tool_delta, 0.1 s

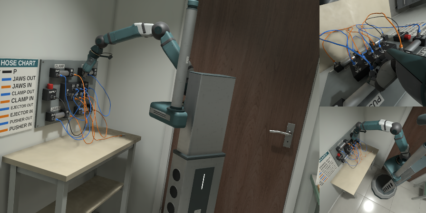R -417 224 1951, -27 66 70, -34 61 -71, 0, tips 17 36 105, 19 58 108, 6 43 64. Base. Camera 602, 3 18 98, 99 -15 0

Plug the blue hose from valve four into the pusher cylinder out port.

R500500499500500500500t500498500i500502500m500499501 B500500500
